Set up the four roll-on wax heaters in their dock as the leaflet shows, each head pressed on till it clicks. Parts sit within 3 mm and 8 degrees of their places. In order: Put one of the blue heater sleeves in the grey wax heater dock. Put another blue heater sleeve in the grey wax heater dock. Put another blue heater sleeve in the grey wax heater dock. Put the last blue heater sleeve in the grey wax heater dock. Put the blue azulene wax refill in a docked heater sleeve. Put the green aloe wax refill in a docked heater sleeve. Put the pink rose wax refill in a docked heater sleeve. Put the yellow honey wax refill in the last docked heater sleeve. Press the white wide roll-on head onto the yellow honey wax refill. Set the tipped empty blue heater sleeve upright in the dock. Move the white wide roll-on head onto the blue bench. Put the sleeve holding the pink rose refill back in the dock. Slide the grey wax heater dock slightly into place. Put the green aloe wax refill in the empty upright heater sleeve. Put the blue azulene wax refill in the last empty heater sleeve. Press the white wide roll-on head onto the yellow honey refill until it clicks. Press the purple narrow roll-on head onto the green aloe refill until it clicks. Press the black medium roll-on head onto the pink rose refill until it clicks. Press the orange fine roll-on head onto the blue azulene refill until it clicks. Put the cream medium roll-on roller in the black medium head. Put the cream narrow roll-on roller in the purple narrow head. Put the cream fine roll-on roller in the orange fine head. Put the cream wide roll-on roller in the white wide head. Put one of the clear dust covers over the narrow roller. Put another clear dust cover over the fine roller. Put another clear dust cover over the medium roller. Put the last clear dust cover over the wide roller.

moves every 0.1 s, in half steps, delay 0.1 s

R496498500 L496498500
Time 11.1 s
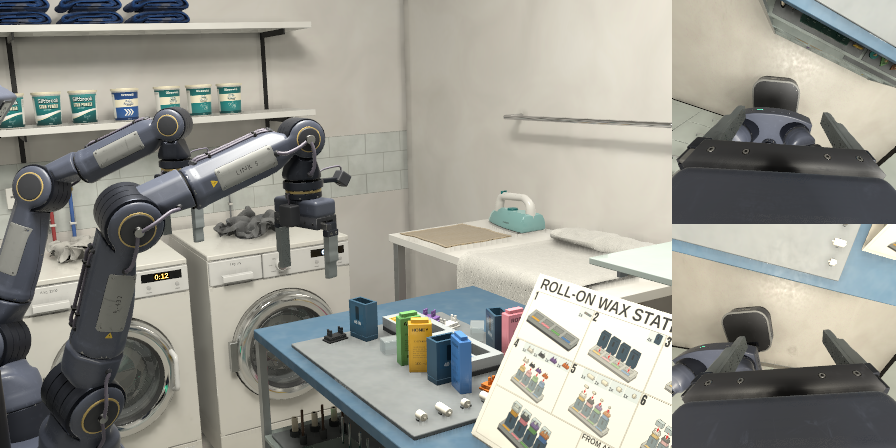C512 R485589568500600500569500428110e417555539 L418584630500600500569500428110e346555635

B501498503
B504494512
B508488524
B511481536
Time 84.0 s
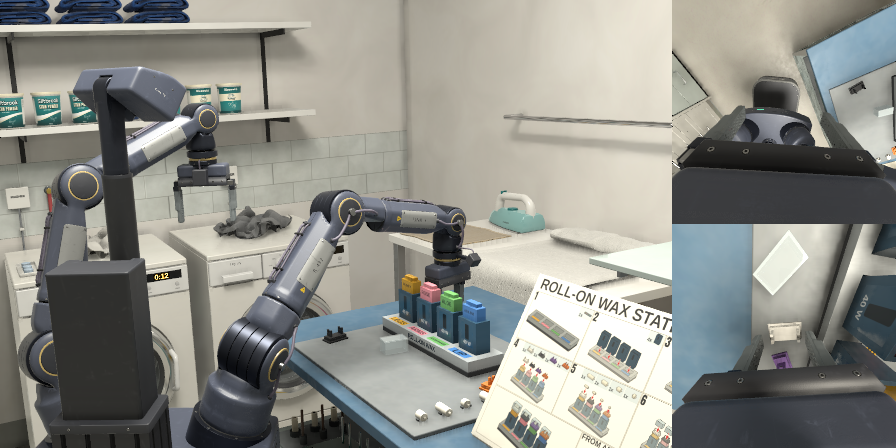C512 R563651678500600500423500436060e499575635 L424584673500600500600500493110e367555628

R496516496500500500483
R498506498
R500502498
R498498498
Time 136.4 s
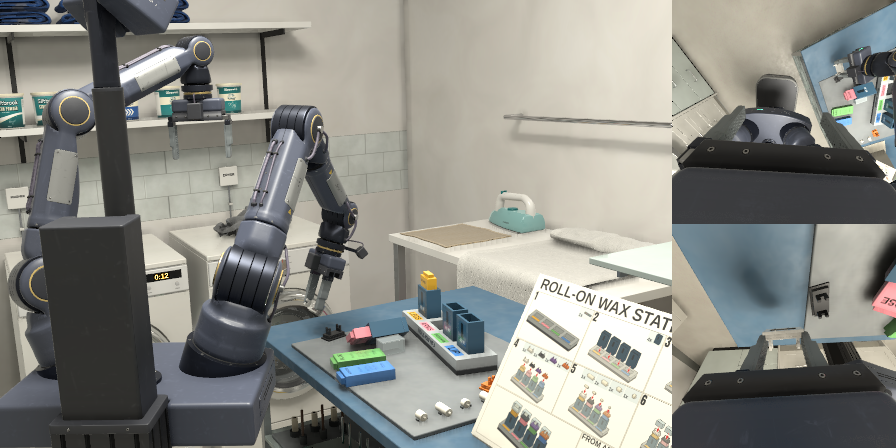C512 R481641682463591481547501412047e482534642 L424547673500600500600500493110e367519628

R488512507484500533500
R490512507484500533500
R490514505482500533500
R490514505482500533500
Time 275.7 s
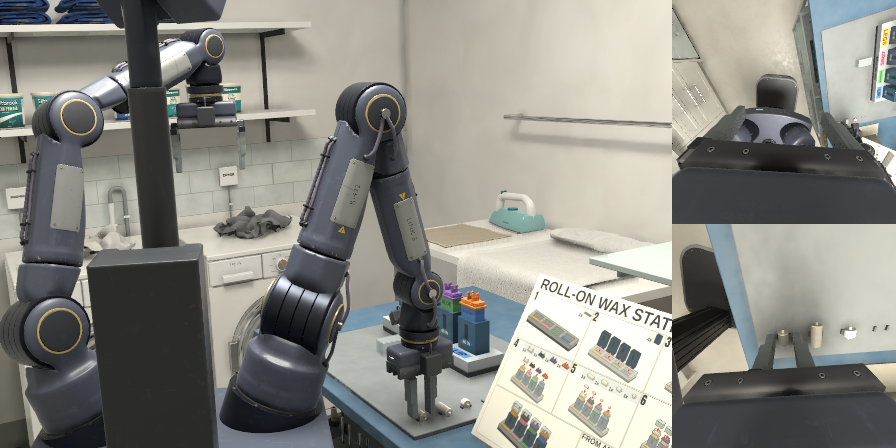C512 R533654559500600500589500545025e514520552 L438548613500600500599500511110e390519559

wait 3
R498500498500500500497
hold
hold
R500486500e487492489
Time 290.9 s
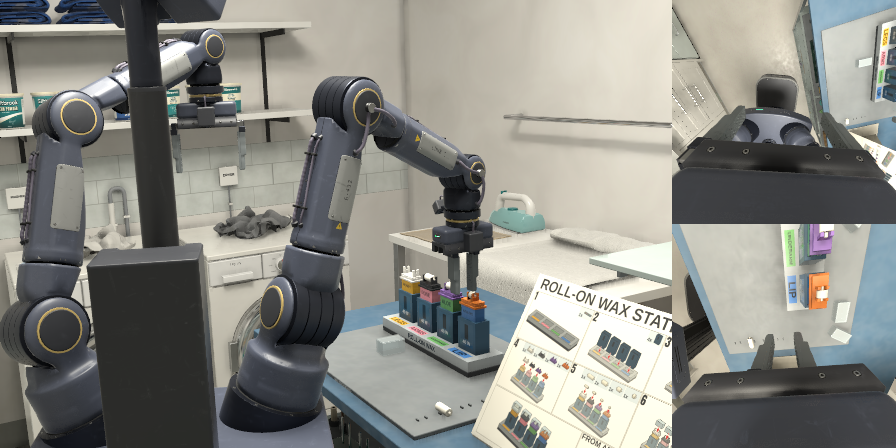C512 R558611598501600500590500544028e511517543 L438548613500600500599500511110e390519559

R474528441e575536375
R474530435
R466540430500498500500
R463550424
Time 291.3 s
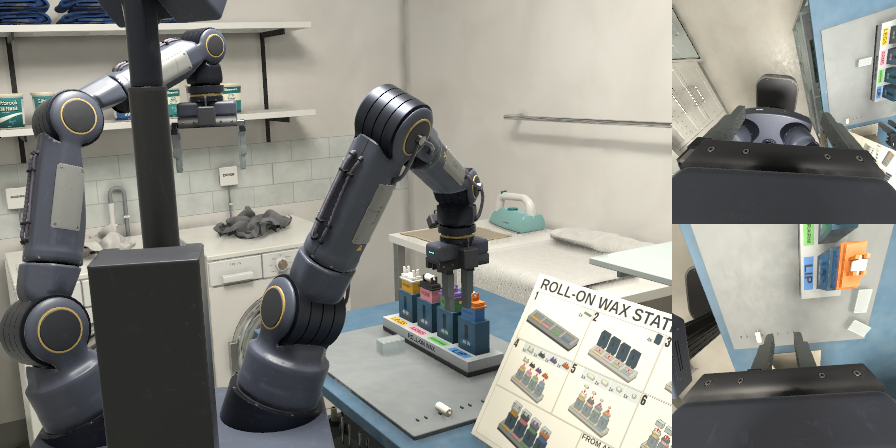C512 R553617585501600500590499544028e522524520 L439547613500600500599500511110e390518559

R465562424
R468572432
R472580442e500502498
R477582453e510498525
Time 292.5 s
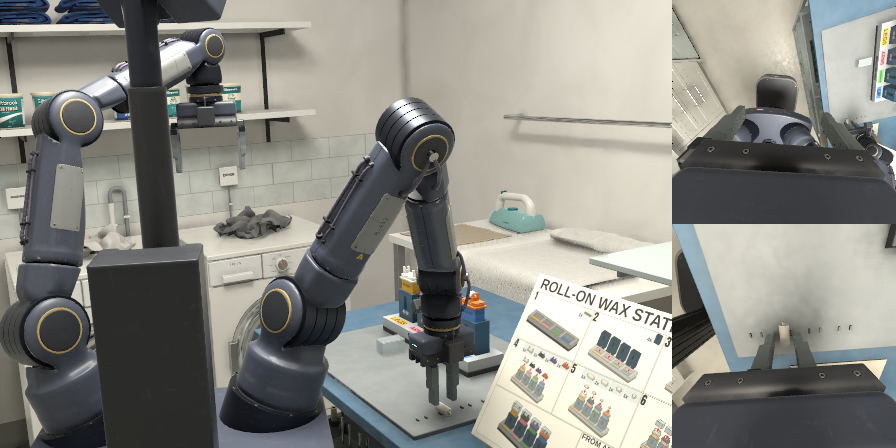C512 R543650564500600500590500545028e528527522 L438547613500600500599500511110e390519559

hold
R500506498
R500514498
R500518500
R500516500500500500485
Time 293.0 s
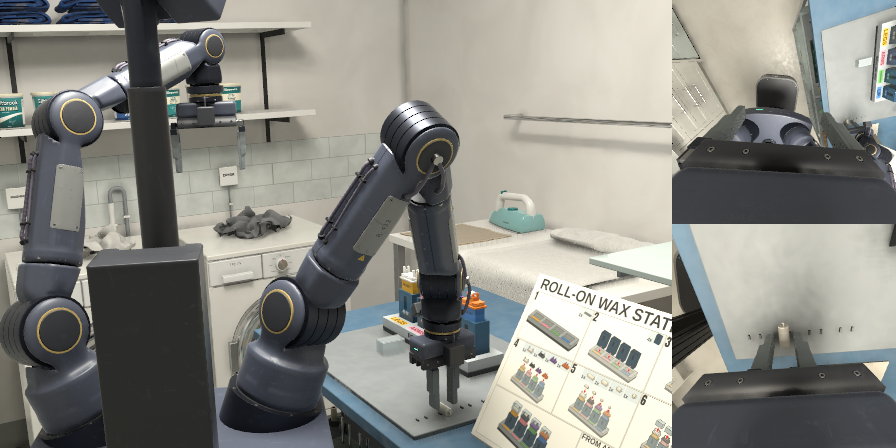C512 R543653564500600500589500545028e530529522 L439547613500600500599500511110e390519559

R498508498
R498502498
hold
hold
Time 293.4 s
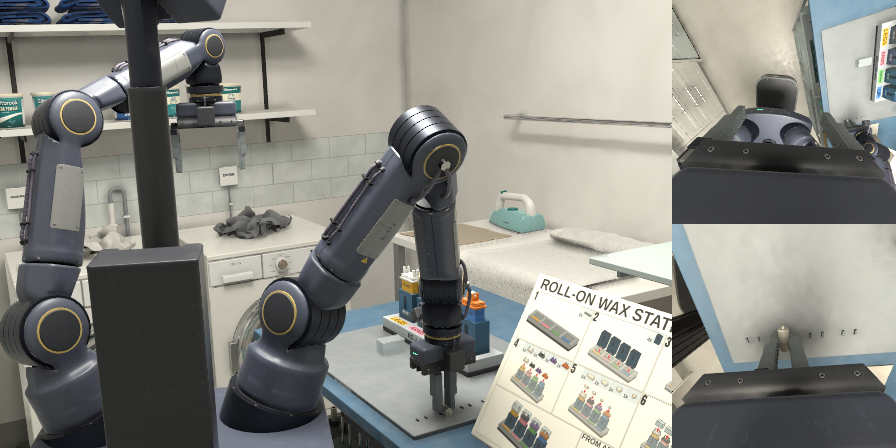C512 R543654565500600500589500545015e533531523 L438547613500600500599500511110e390519559

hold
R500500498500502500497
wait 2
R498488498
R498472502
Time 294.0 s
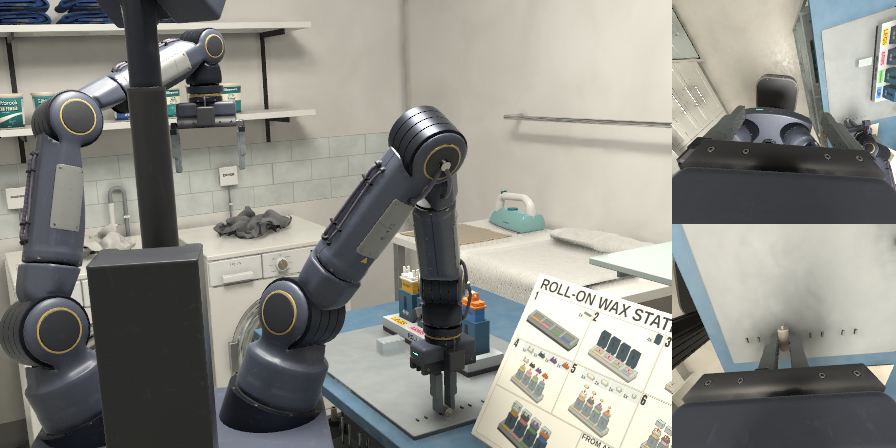C512 R543654565500600500590500544015e532530522 L438547613500600500599500511110e390519559

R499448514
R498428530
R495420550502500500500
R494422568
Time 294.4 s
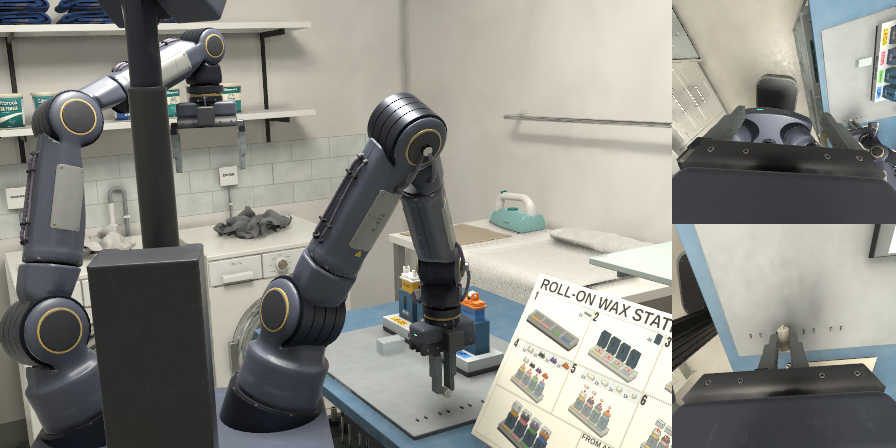C512 R543642570500600500590500544015e522523523 L438547613500600500599500511110e390519559

R497426580504498502505
R495432588504498504507
R496440594
R494448597502500502500
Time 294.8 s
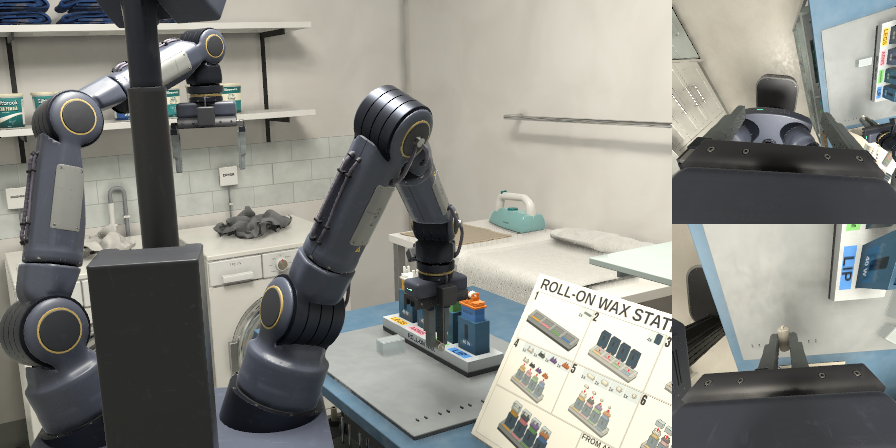C512 R543629585499600502590500545015e521522526 L439547613500600500599500511110e390519559

R494452595504502500500
R495456592504502500500e411476621
R497462592504500500500e432494610
R498464598504500502500e452508601
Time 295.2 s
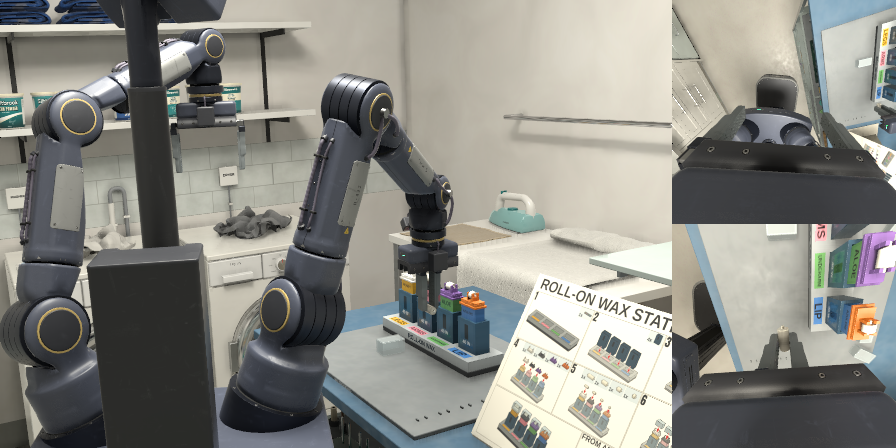C512 R542618606499600503590500544015e506516549 L438548613500600500599500511110e390519559

R496464604504500502500e465516592
R494468603504500502500e477524584
R492472607504500502500e483530583
R494476607504500502500e487536581
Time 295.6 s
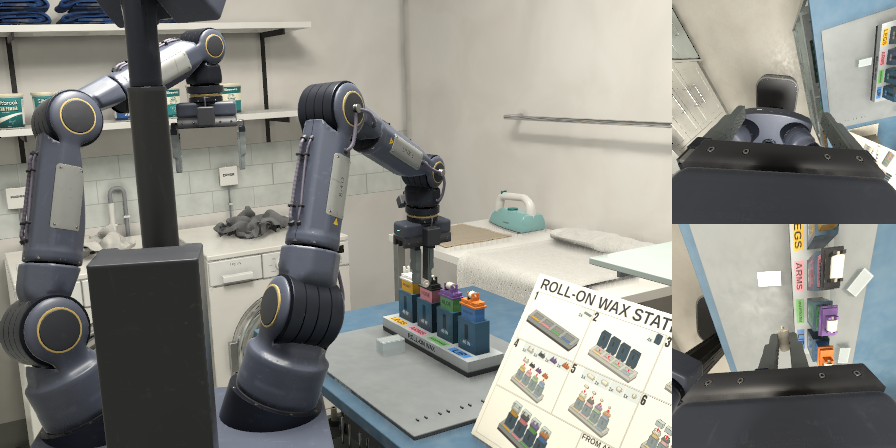C512 R541611631497600505590500544015e497521574 L438548613500600500599500511110e390518559

R494478607504500502500e493544581
R496482604504500502500e499550576
R496488604
R494496603504500500500
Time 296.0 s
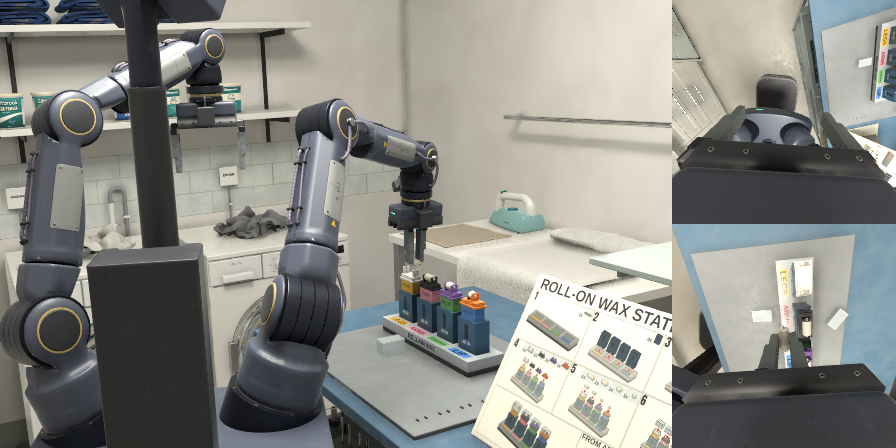C512 R540607655496600507590501544015e496532592 L438547613500600500599500511110e390518559

R495510582504500500500
R497520558
R500524532
R499522512
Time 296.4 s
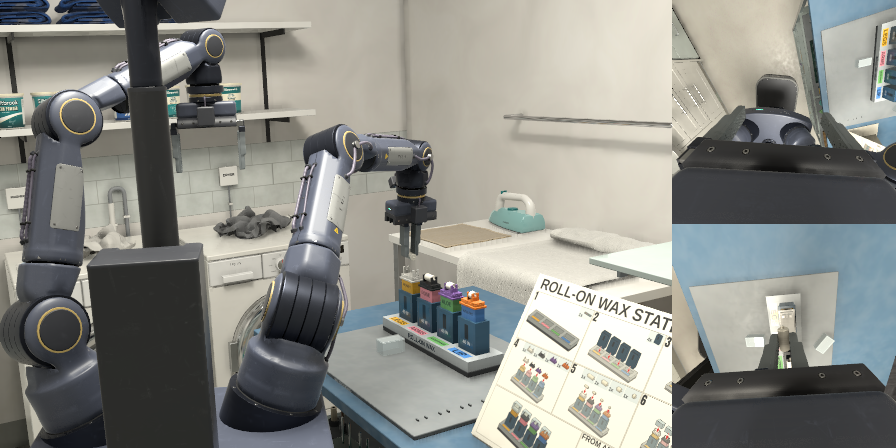C512 R539609671495600508590500544015e499541601 L438548613500600500599500511110e390518559

R498514500
R498502496502500500500
hold
hold
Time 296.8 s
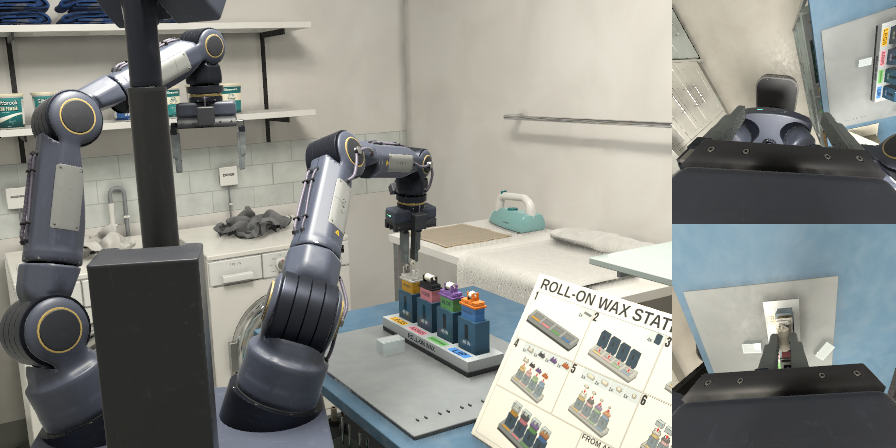C512 R539613672495599509590500544015e499543602 L438547613500600500599500511110e390518559

R498498498
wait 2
R500502496
R502506494
R502506492
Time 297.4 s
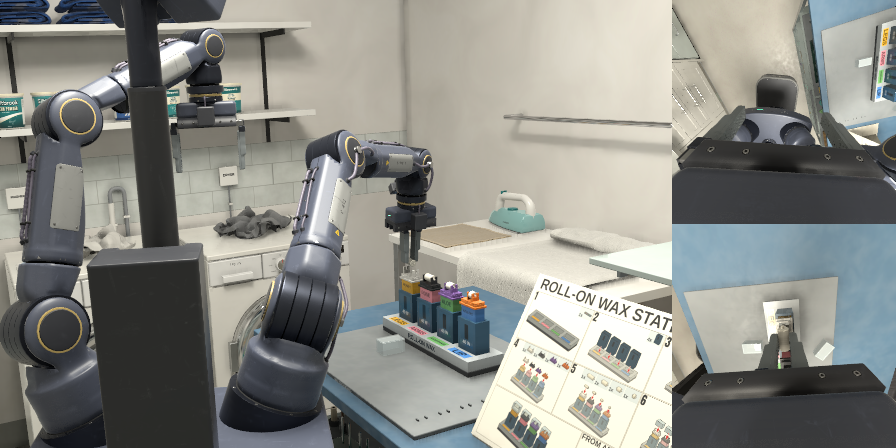C512 R540613672495599509590500544015e499543602 L438547613500600500599500511110e390518559

R500506494
R500506494
R500506494498500498500
R498502496494500494500
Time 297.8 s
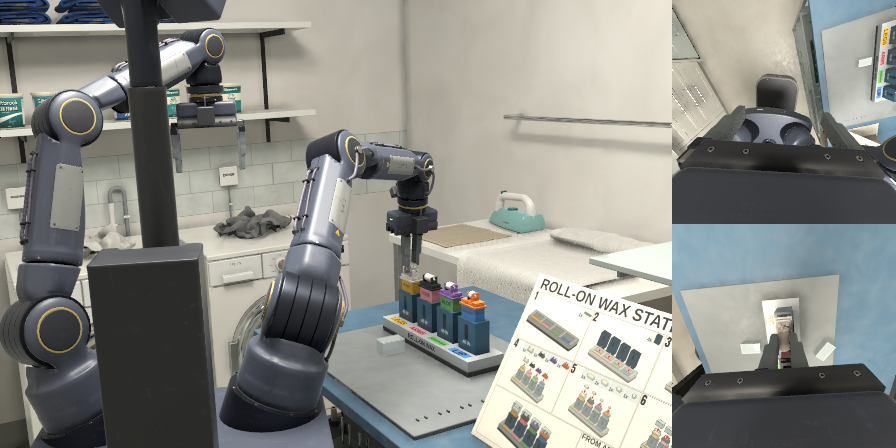C512 R540615671495599509590500544015e499543602 L438547613500600500599500511110e390518559

R496502498488500493500
R498500498490500495500
hold
hold
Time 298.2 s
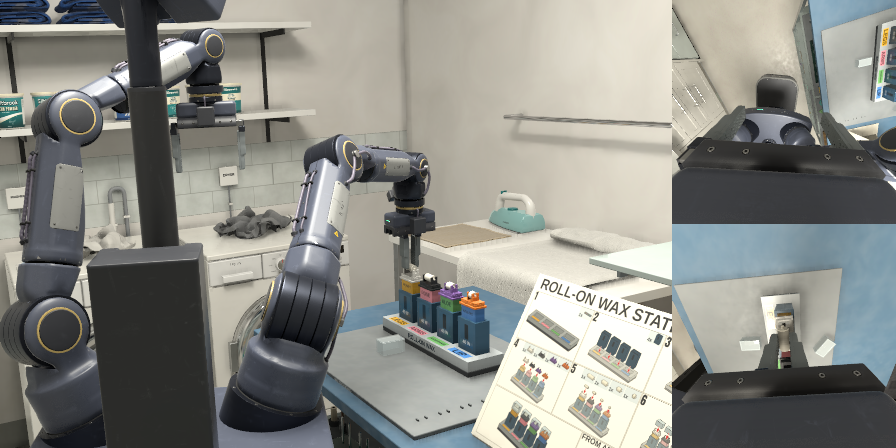C512 R540616671499600503590499544015e498546604 L438547613500600500599500511110e390518559

hold
R498502500498500498500
R498506500494500498500
R498508500
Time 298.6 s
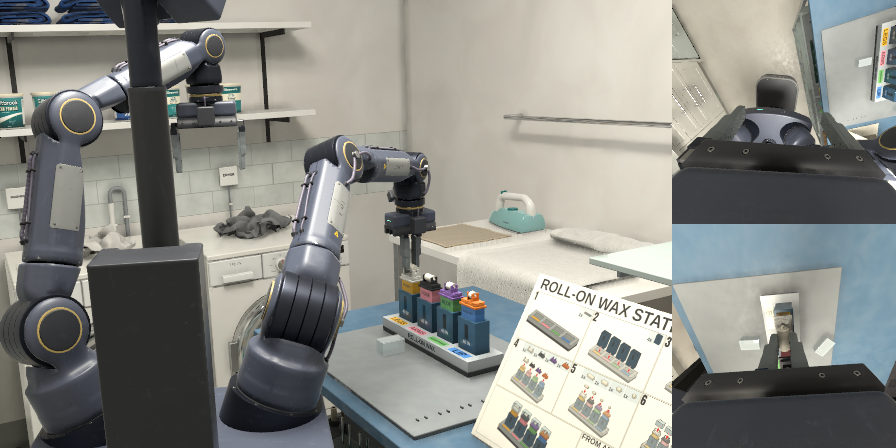C512 R540616672500600502590499544015e498546605 L438547613500600500599500511110e390518559

R498506498500500498511
hold
R498498498500500500500
hold
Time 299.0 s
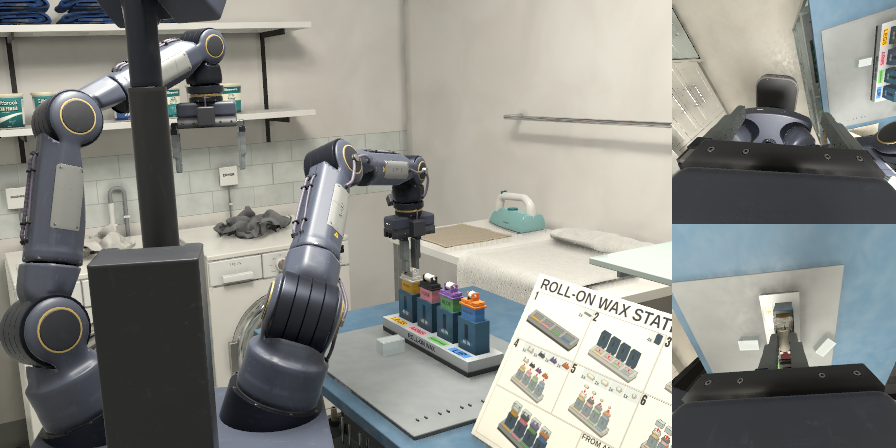C512 R540618672501600500590499544015e498548606 L438547613500600500599500511110e390518559

hold
hold
hold
hold
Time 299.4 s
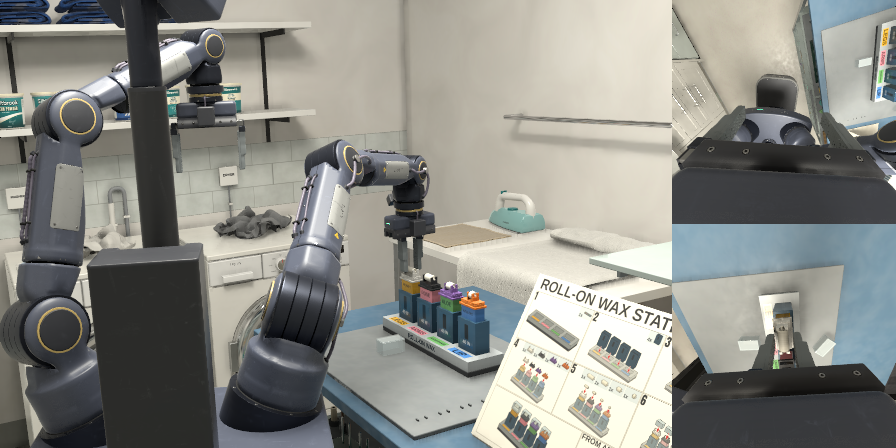C512 R540618672500600500590500544026e498548606 L438547613500600500599500511110e390518559

hold
hold
R498486496
R498472496500500500517
R502454496
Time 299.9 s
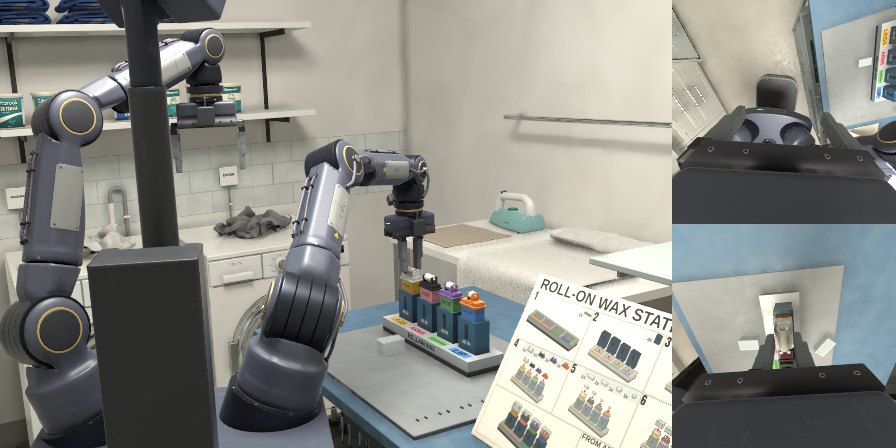C512 R540617672500600500590500544026e498548606 L438547613500600500599500511110e390518559

R508446494500504500500
R527456488500510500500e514506499
R547476481500518500500
R569504474500526500500
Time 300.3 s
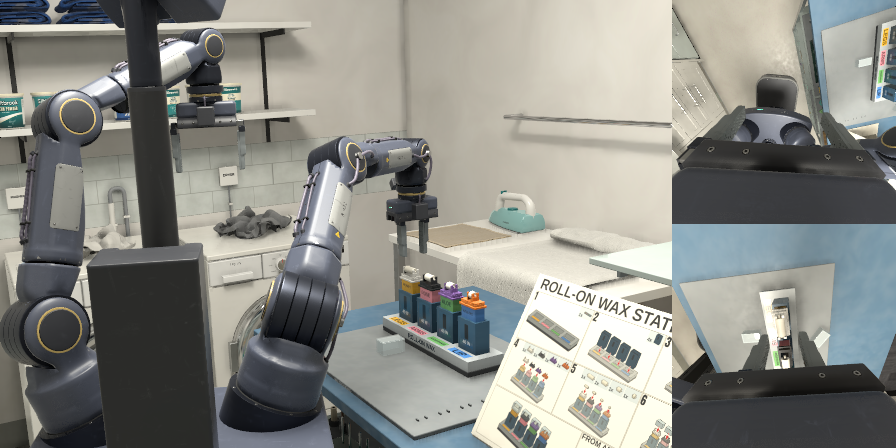C512 R545607670500600500592500539043e502548605 L438547613500600500599500511110e390518559

R580526471500532500500
R582546471500536500500
R576560471502536500500
R565570476502536498500
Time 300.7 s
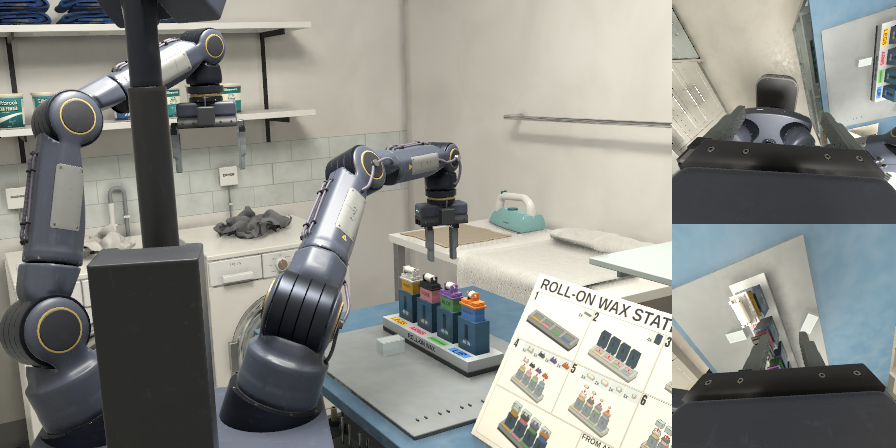C512 R560613665500600499598500519043e510552605 L439547613500600500599500511110e390518559

R555578479500536500500
R545586483500536500500
R533586488500532500500
R519578491500524498500e509542515
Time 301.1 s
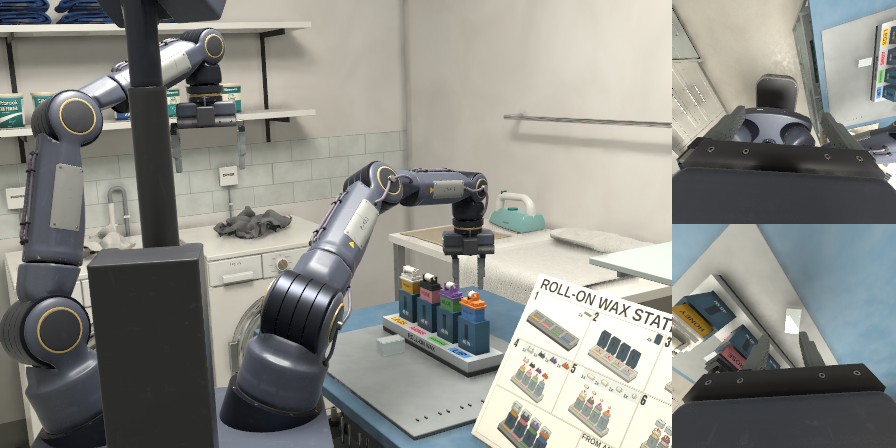C512 R574633661500600500599500489043e518563608 L439547613500600500599500511110e390518559

R510562493502516498500e503532514
R502540498e500522508
R500524498
R498510496500500500500
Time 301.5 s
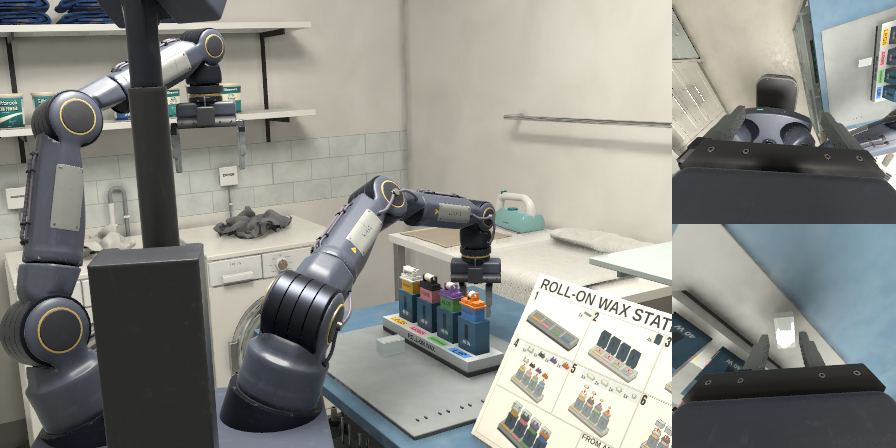C512 R576644661500600500598500479043e518568610 L438547613500600500599500511110e390519559

hold
hold
R498496498
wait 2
R498504498
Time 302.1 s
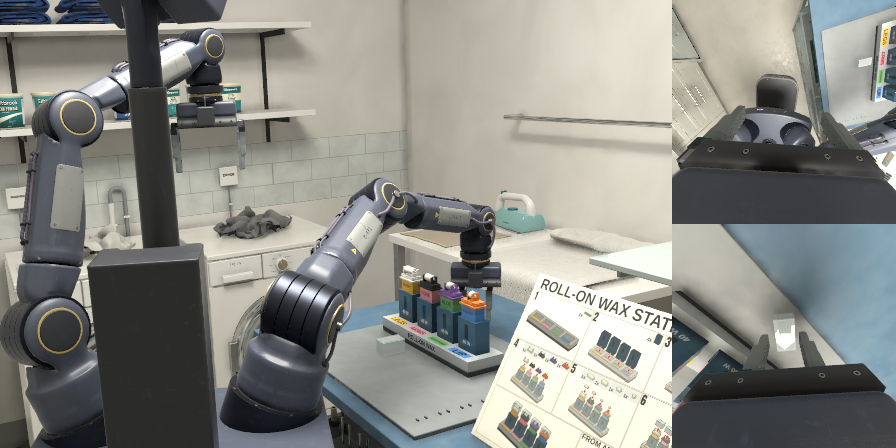C512 R576646660500600500598500479043e519568610 L438547613500600500599500511110e390519559

R500510498
R500520496
R500526496
R498522496500498500500
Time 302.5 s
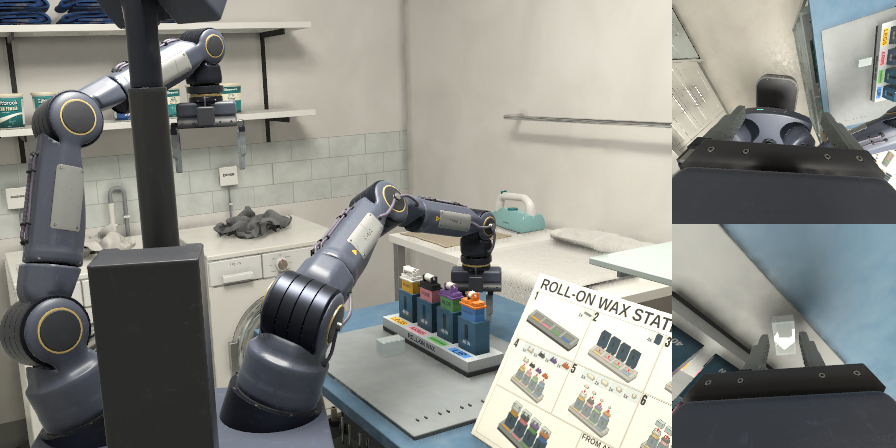C512 R576651660500600500598500479043e519570611 L438547613500600500599500511110e390519559

R498512498500498500485
R498506498
hold
hold
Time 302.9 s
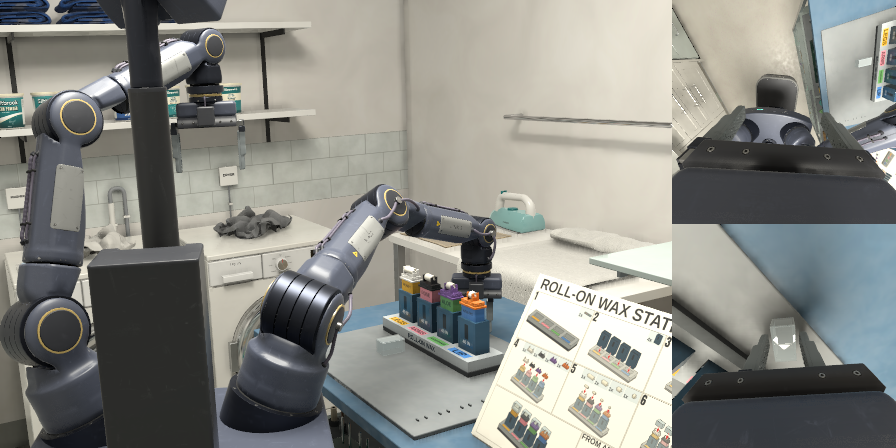C512 R576653660500600500598500480043e519572611 L438547613500600500599500511110e390519559

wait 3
R498498498500500500496
hold
hold
R498484498
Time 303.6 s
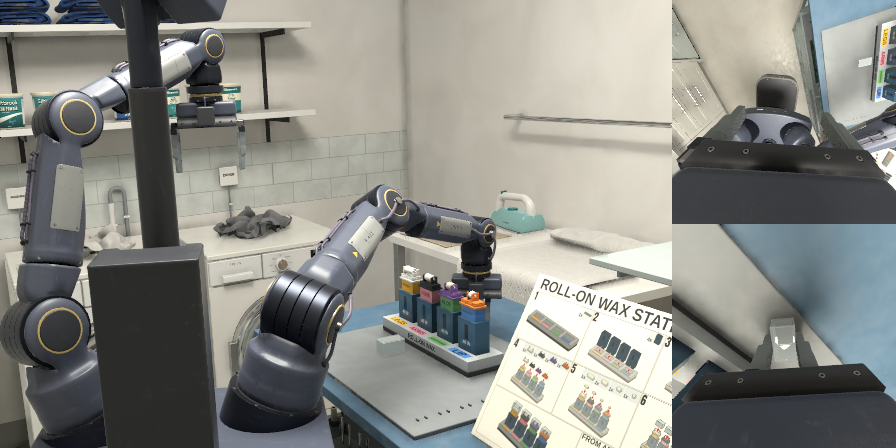C512 R576653660500600500598500480031e519572611 L438547613500600500599500511110e390519559

R498468498
R498442496502496500500
R498418494502490500500
R493400490502478500500
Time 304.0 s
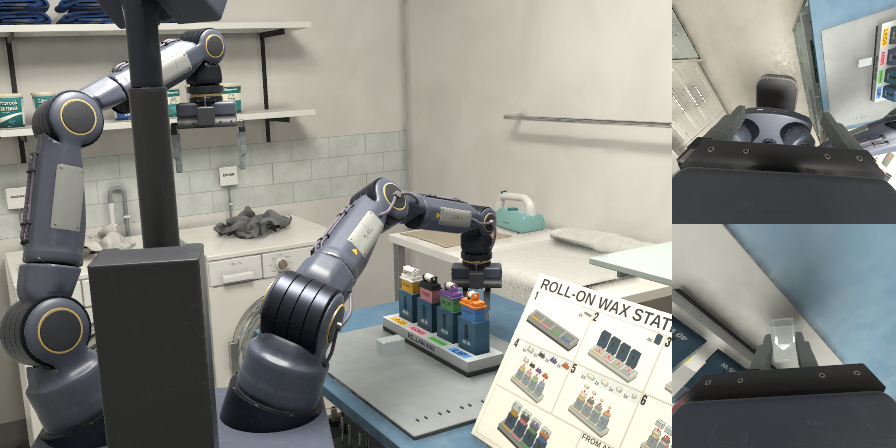C512 R576644660500600500598500482031e519568610 L438547613500600500599500511110e390519559

R489392485504468500500
R480390475504462500500e478430471
R474396465504462500500e472426466
R465406454504462502500e467420456
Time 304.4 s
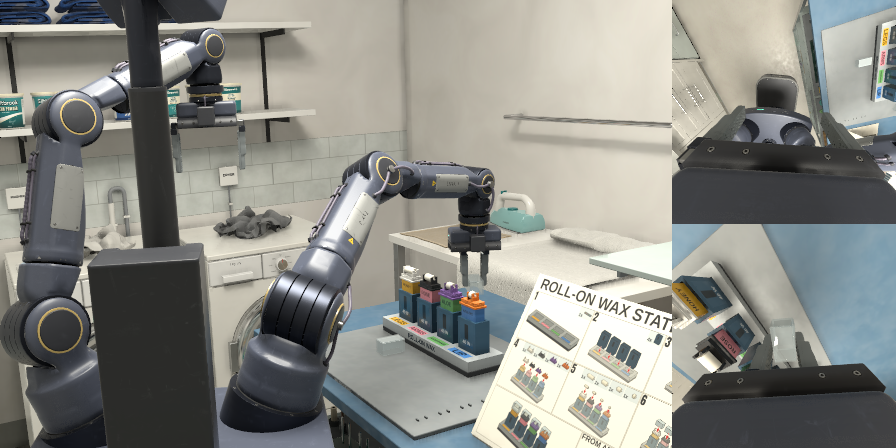C512 R574622657500600503600500506031e516554604 L438547613500600500599500511110e390519559

R458418440504462502500e465416442
R448438429504462502500
R443464423504466500500
R452498435502474500500
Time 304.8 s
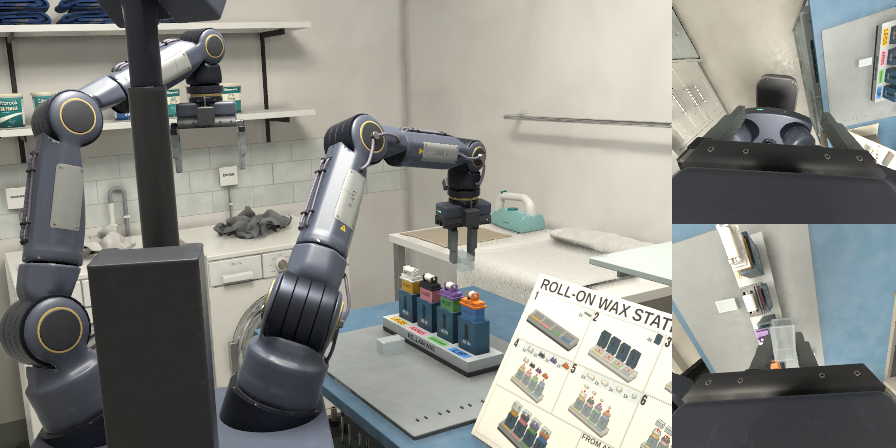C512 R563606641498600507593500537031e506531586 L438547613500600500599500511110e390518559

R465522452502482500500
R483528477
R494522492
R496512496
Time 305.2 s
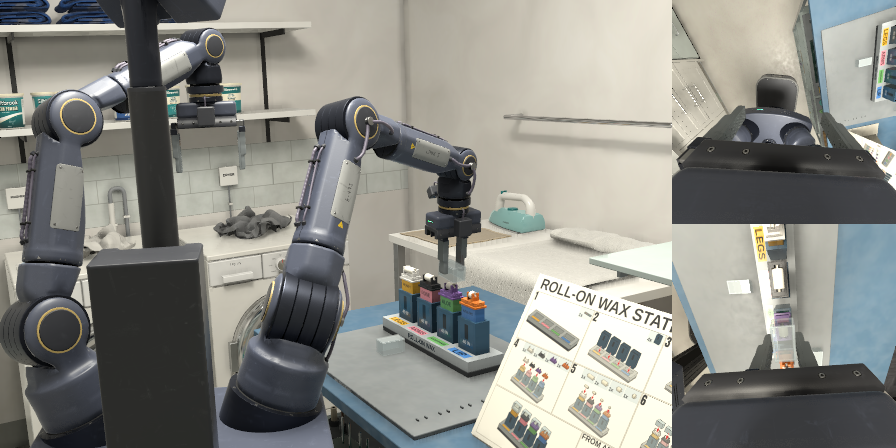C512 R558611635497600508590499544031e505527581 L439548613500600500599500511110e390519559

R498502498
R498498498500500500500
hold
hold
hold
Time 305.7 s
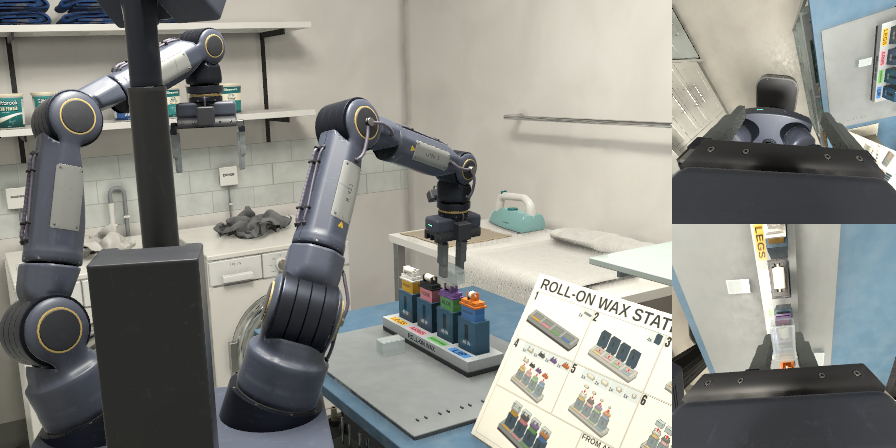C512 R558612635497600508590500544031e505527581 L438547613500600500599500511110e390518559

R498504498
R498510498
R498516498
R498516496
R498514496
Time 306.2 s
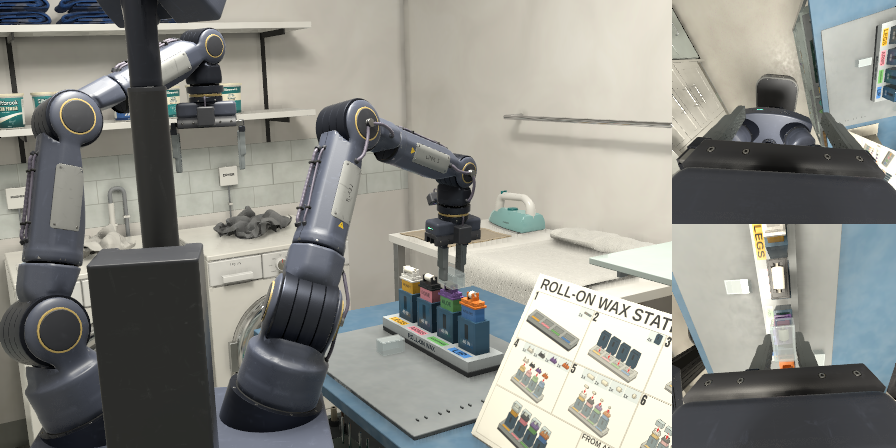C512 R558615635497600507590500544031e505528582 L438547613500600500599500511110e390518559

R498510498
R498506498
R498504498
hold
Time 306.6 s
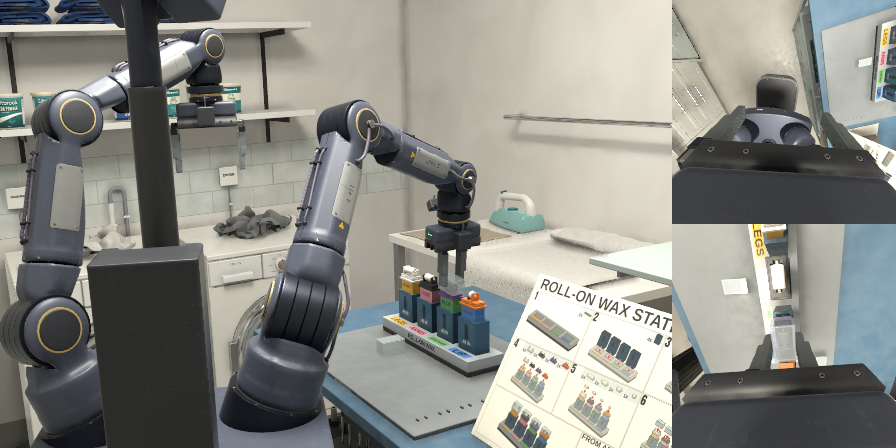C512 R558617635497600508590500544031e506528583 L438547613500600500599500511110e390518559

R498500500
R496500502
R496502500
R498502500496500498500
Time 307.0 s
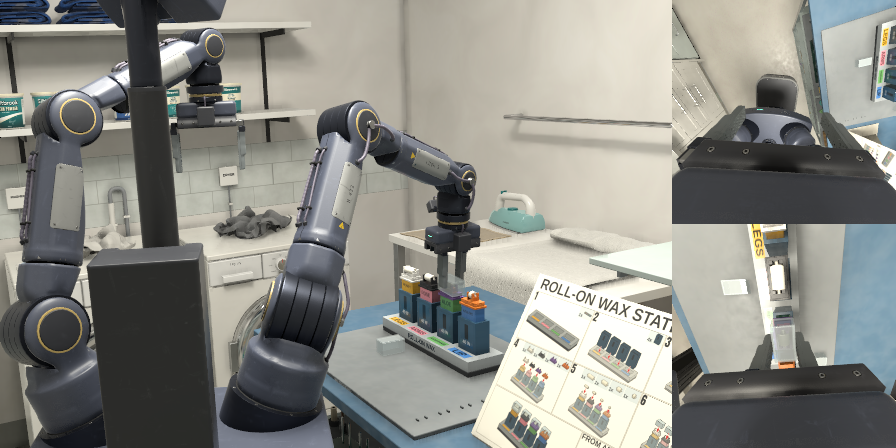C512 R558618636497600507590500544031e506529583 L438547613500600500599500511110e390518559

R498502498492500496500
R498502498490500495500
R498500496490500495500
hold
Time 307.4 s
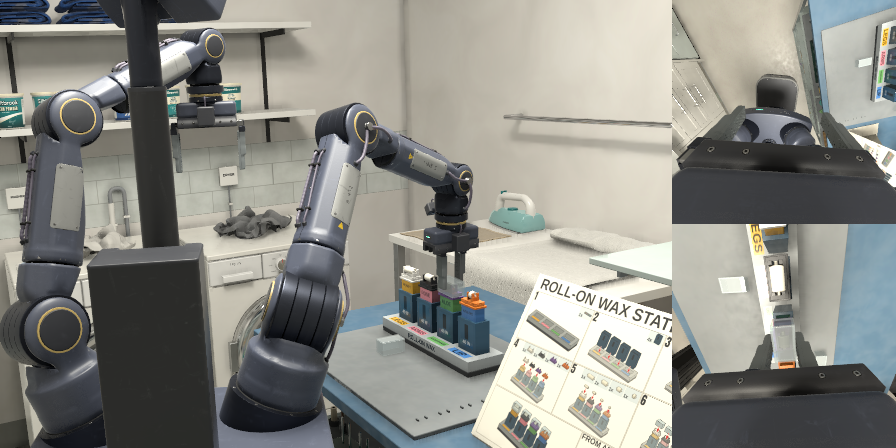C512 R558619636500600501590500544031e504530587 L438547613500600500599500511110e390518559

R498498498
hold
hold
R498500498500500500510
hold
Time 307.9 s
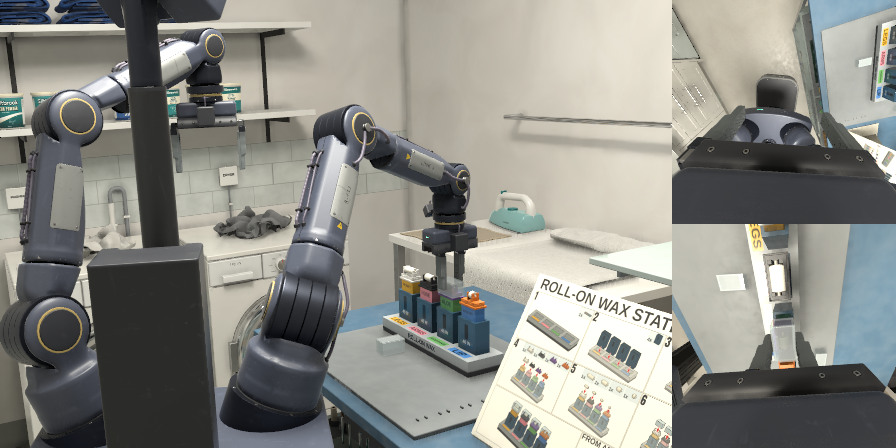C512 R558619636500600500590500544031e504531587 L438547613500600500599500511110e390518559

R498500500
hold
R498500498
hold
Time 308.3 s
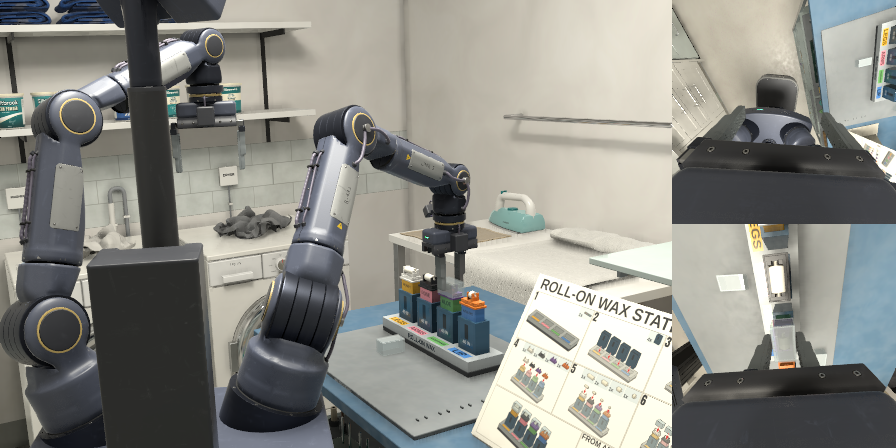C512 R558619636500600500590500544040e504531587 L438547613500600500599500511110e390518559

hold
hold
R498486498
R498472498500500500503e494496498
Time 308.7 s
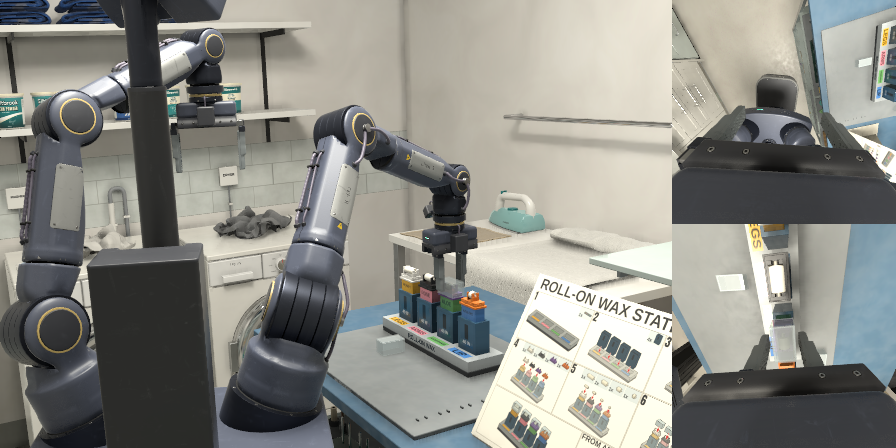C512 R558619636500600500590500544041e504531587 L438547613500600500599500511110e390518559

R498452498e492492492
R502438496
R511440489
R525456480
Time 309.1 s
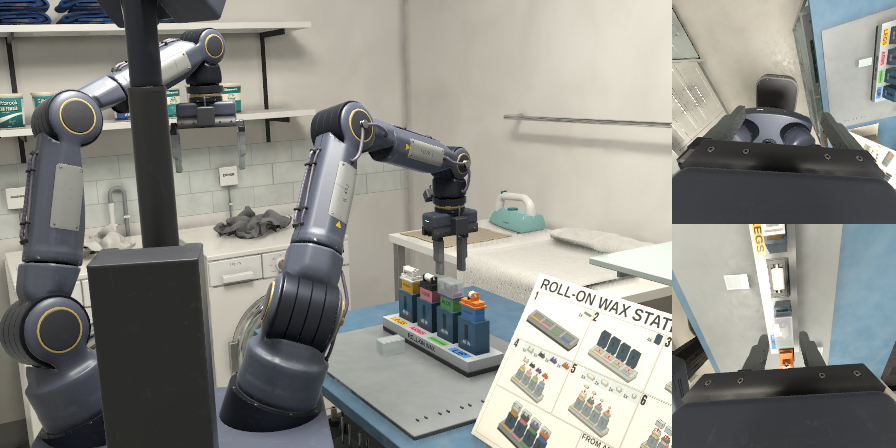C512 R559607636500600500590500544044e503528584 L438547613500600500599500511110e390518559

R548480465
R568502456500502500500
R577524449
R575540449
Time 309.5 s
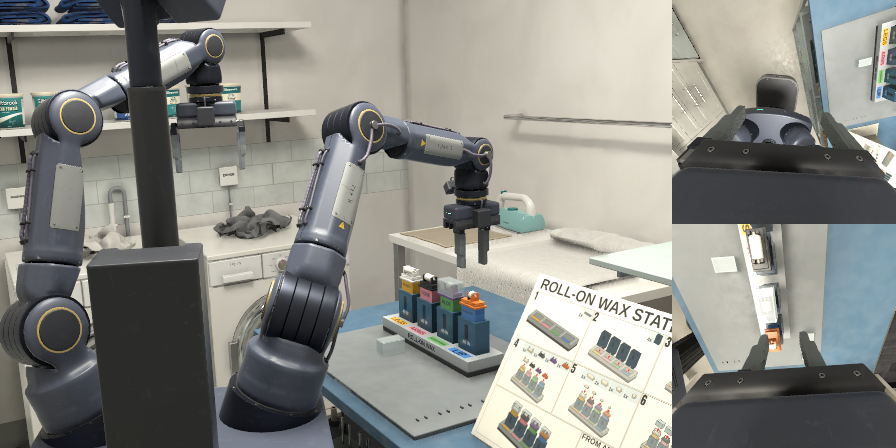C512 R573607627500600499590500543044e510530583 L439547613500600500599500511110e390518559

R571552452500502500500
R568562456e543538521
R560572460502502498500e541542524
R554578465502502498500
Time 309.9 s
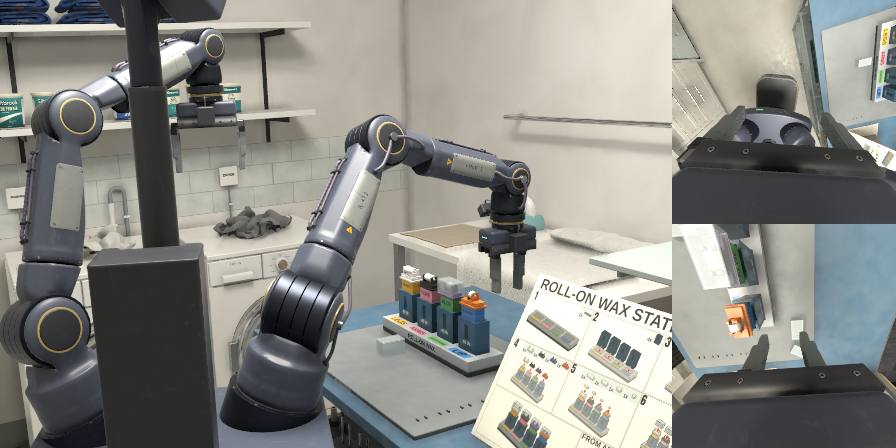C512 R588621618500600500591500542044e520538587 L438547613500600500599500511110e390518559

R542582471
R533586478500502498500
R517576485
R508562492
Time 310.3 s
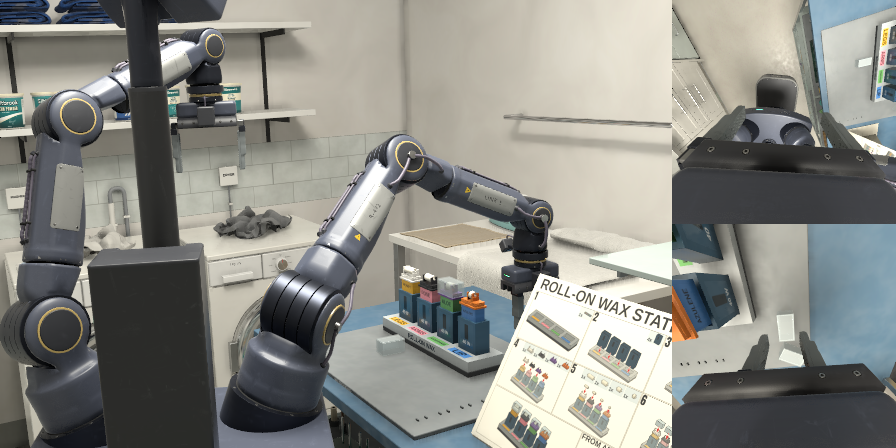C512 R595640614500600500591500541044e528547591 L439547613500600500599500511110e390519559

R502540496
R500524498
R498510498
hold
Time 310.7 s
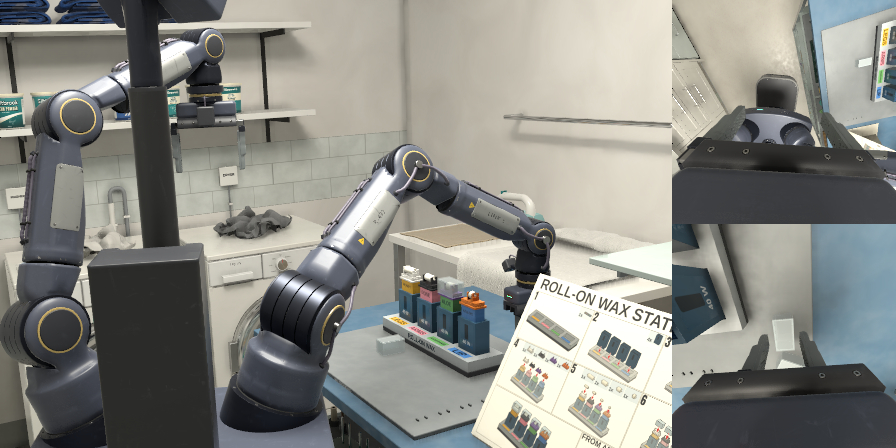C512 R596646613500600500591500541044e530550592 L438547613500600500599500511110e390518559

hold
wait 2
R498504498
R498510498
R498520498
